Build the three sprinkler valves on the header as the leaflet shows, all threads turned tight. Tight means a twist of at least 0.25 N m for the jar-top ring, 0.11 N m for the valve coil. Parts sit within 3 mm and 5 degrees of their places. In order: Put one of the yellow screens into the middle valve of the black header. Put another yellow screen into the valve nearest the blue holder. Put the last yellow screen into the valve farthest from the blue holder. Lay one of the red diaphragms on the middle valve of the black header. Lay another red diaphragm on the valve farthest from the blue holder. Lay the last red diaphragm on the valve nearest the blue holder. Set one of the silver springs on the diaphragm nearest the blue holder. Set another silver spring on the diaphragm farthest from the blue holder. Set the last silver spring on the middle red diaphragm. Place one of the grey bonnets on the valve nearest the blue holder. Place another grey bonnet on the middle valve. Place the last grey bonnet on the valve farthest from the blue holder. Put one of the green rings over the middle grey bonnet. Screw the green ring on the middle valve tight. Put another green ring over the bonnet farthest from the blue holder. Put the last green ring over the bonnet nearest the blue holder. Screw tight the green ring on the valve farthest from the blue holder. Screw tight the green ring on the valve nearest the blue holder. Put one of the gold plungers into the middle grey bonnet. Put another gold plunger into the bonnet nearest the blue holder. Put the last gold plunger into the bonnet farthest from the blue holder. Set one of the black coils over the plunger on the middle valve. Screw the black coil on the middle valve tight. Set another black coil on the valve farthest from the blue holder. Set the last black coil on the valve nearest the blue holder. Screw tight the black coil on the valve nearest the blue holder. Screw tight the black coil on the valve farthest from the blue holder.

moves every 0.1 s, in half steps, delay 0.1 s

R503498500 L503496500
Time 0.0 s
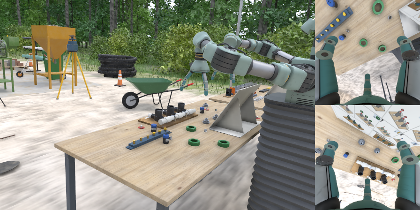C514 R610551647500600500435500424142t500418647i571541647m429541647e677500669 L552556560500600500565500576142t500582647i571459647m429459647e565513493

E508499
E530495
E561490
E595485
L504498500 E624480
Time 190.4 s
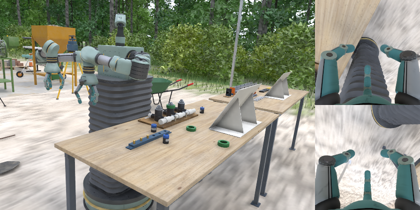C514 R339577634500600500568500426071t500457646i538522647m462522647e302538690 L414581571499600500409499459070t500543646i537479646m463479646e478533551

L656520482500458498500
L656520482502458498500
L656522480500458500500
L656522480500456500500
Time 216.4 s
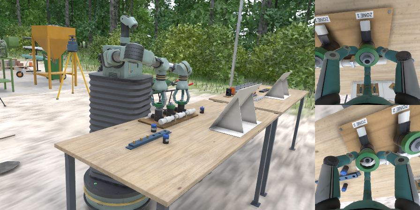C514 R505594624500600500600500508053t500466646i530517646m469517646e468515567 L546599674502600498523501597053t500533646i530482646m470483646e555552744

R498526501
R499516503
R499510503
R499504503
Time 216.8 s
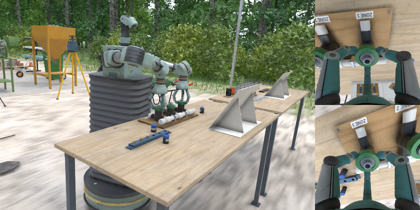C514 R505599623500600500600500508053t500466646i529517646m469517646e469519567 L546599674502600498523501597053t500533646i530482646m470483646e555552744

hold
Lm516508495
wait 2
R499502503500538500500 L498502501498540501500
R499502503500578500500 L498502501498580501500
R499502503500618500500 L500502500500618500500
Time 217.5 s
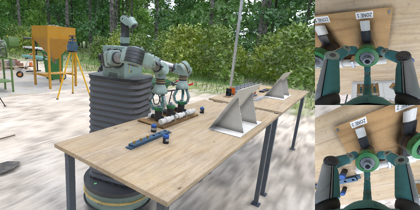C514 R505599623500600500600500504053t500466646i529516646m469517646e469519567 L546599674502600498527502596053t500533646i530482645m470482646e555551744

R499502503500636500500 L500502500499636498500
R499502503500646500500 L497502499499646498500
R499502503500650500500 L497502499498650501500
R498502504500650500500 L497502499500652500500
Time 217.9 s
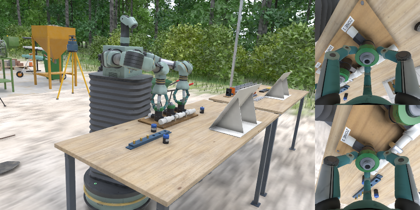C514 R506599623500600500576500435053t500466646i529517646m469517646e468525566 L546599674500600497585501552053t500533646i530482645m470483646e556545745

R498502504500650500500 L497502499500652500500
R499502506500650500500 L496502500500650500500
R500502504502650499500 L496502500498650501500e501470487
R499502503502650499500 L494502502499650503500
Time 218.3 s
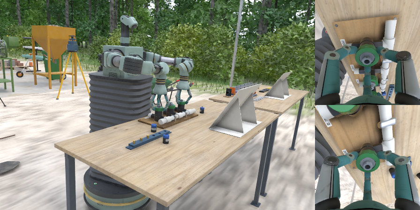C514 R506599623500600500497500400053t500467646i530517646m469518646e467531566 L546599674498600498594501466053t500533646i530483645m470483646e557537745

R499502503500650500500 L494502502501650502500
R499502503500650500500 L494502502500650500500
R499502503500652500500t500509498i486492496 L494502502500650500500
R499502503500650500500 L493502504500652500500
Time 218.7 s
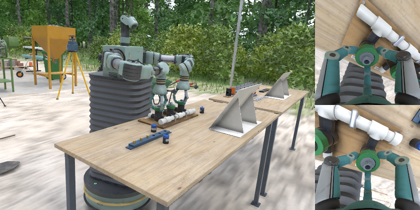C514 R506599623500600500420500440053t500467646i530517646m470519646e466538566 L546599674497600500532501405053t500533646i531483645m470482646e557530743

R499502503500650500500 L493502504501652502500
R499502503500650500500i485493496m513490496 L494502506501650502500
R499502503500650500500 L496502505501650502500
R499502503500650500500t500508497i485494496m512491496e498556511 L496502505500650500500
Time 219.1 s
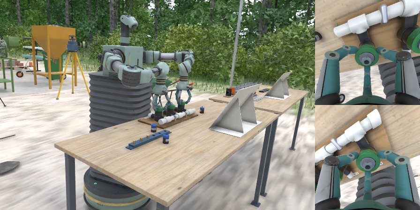C514 R506599623500600500403500524053t500467646i531517646m470518646e466545566 L545599674499600502446501416053t500533646i531482645m470482646e557523740

R500502504500650500500i486495496m511491496 L497502507500650500500
R500502504500650500500 L497502507500650500500
R500500504500646500500t500507498i488496497m509493497 L499502506502646499500t500492498i489506497m512507496
R499500503500624500500t500503500i496499500m503498500e496534509 L499502506502624499500t500497499i496502499m504502499
